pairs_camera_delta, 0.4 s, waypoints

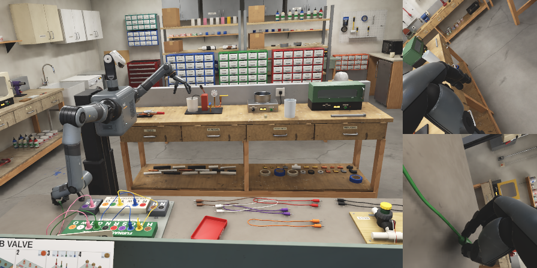R -735 354 1640, -31 62 72, -92 -2 -38, 0, tips 14 35 123, 24 58 125, 6 44 72, -13 40 64. L -152 -327 2465, 5 94 33, -99 1 13, 96, tips 17 13 122, 29 -106 123, 6 -107 125, -18 -107 121. Base. Camera 868, -5 -94 -33

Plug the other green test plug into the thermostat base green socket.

R: position x=+16 y=-73 z=-37 rotation rx=-4.8 ry=+11.7 rz=+6.7 thumb thumb_x=+5 thumb_y=+17 thumb_z=-6 index index_x=-1 index_y=-17 index_z=-7 middle middle_x=+0 middle_y=+0 middle_z=-5 ring ring_x=+0 ring_y=+0 ring_z=-5 | L: position x=+1 y=+0 z=+1 | base forward=+0 left=+0 turn_left=+0.0
